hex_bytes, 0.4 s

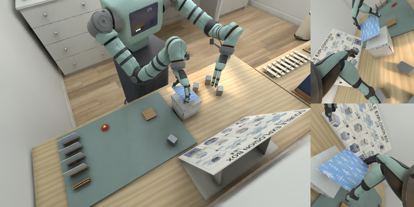R 76 568 473, -21 97 -14, 45 -4 -89, 81, tips 13 -16 101, 18 94 102, 3 93 104. L 264 581 584, 0 100 1, 36 -1 93, 81, tips 13 31 89, 18 -110 89, 3 -111 91. Base. Camera 740, -5 80 60, 100 7 0

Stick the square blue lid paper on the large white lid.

8F27CC7B97D680F779000800800800800800800800800800800800800800800800003800800800800800800800800800800800800
